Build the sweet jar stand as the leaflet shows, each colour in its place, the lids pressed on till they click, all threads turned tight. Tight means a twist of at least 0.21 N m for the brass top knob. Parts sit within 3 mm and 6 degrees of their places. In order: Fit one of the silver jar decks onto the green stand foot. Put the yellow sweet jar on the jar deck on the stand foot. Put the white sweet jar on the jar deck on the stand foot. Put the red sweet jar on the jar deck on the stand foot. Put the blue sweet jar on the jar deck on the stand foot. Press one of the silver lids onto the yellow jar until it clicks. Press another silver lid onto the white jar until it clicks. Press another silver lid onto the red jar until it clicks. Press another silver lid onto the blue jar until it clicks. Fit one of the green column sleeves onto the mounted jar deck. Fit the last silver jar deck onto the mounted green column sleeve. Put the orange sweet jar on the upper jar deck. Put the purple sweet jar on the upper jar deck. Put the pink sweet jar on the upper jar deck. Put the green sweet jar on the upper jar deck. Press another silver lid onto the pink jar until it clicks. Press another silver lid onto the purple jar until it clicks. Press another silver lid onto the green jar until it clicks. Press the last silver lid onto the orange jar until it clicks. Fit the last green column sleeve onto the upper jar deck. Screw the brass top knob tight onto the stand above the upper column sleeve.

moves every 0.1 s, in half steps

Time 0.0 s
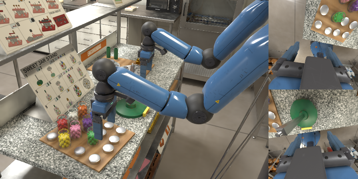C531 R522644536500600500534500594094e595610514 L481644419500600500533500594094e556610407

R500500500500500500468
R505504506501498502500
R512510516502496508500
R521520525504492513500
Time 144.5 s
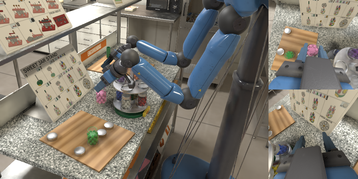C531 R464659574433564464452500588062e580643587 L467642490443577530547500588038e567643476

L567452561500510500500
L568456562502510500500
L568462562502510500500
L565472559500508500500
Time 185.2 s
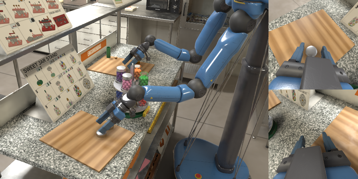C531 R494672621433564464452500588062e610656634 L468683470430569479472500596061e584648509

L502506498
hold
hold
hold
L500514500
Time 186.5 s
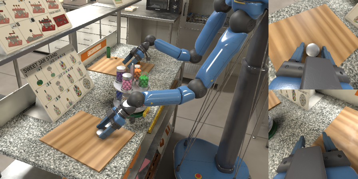C531 R494672621433564464452500588062e610656634 L468691469430568479471500596059e585649509

L500498500500500500460
L500498500500500500460
L500500500500500500490
L500500500500500500490
L502496500500500500490
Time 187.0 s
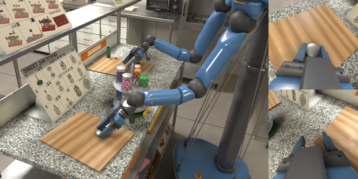C531 R494672621433564464452500588062e610656634 L468690469430568479471500596047e585649509

L502480502
L505460503500502500500
L515442511500506500500
L529428520500510500500
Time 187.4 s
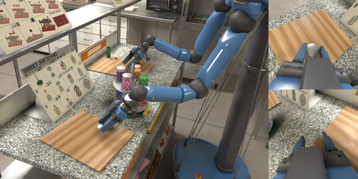C531 R494672621433564464452500588062e610656634 L471680471429568481474500596047e586650510

L546424531500514500500
L556426539500518500500
L561426543500520500500
L562426545500522500500
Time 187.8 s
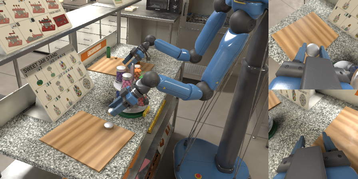C531 R494672621433564464452500588062e610656634 L481666478427568489485500599047e594653512

L563428543500522498500
L563428543500522498500
L563428543502522500500
L562428545502522500500
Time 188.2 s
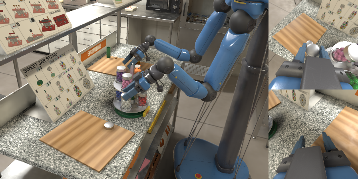C531 R494672621433564464452500588062e610656634 L497647489427568502503500600047e599655513

L560430554500522500500
L555434561500522500500
L549442573500524498500
L542450585500524498500
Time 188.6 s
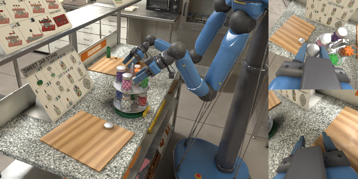C531 R494672621433564464452500588062e610656634 L508635501428568512518501598047e599655514

L535460589502522500500
L531470583502520500500
L527484572502516500500
L520496559502512500500
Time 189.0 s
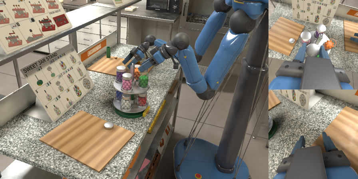C531 R494672621433564464452500588062e610656634 L515628519430568523531500595047e598655517

L513508538500508500500
L506516519500506500500
L504512507
hold
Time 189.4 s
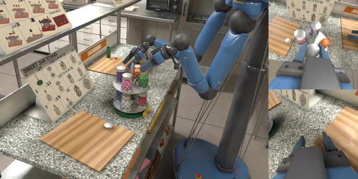C531 R494672621433564464452500588062e610656634 L517631524431568526536500593047e602656519

hold
hold
hold
L498498500
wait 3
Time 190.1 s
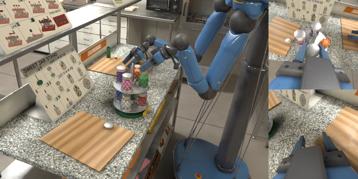C531 R494672621433564464452500588062e610656634 L516631524431568526536500593047e601656519

L502508500
L502518498
L502522498
L502522500
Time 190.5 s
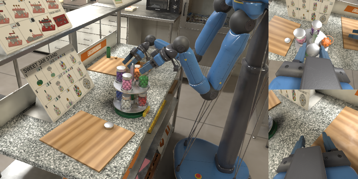C531 R494672621433564464452500588062e610656634 L516634524432568526536500593047e604657520

L502520500
L502520500
L500522500
L500518500
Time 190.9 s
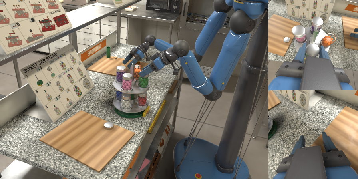C531 R494672621433564464452500588062e610656634 L517638524431567526536500593047e609658520

L498518500
hold
hold
L496506501
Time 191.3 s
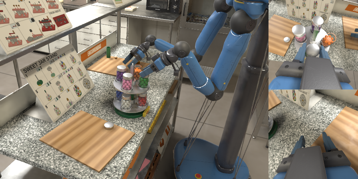C531 R494672621433564464452500588062e610656634 L517638524430567526535501594047e610658521

L496498501499500496514
L496496501
hold
hold
